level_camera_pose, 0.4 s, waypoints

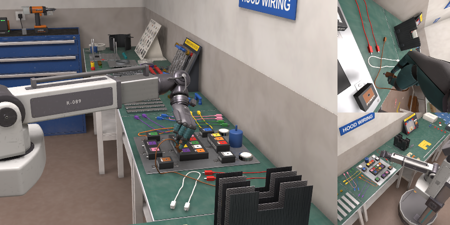R 35 576 1329, -36 91 -23, 54 -1 -84, 0, tips 16 36 122, 16 60 122, 7 33 73, -8 29 66, -17 31 58. Base. Camera 678, 0 33 95, 100 0 0
R509644582464591477554499416000t500500500i500500500m500500500r500500500l500500500 B500500500

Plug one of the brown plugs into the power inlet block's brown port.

R502644591456575451575500433000t501507498i501494499r500500498l501500501
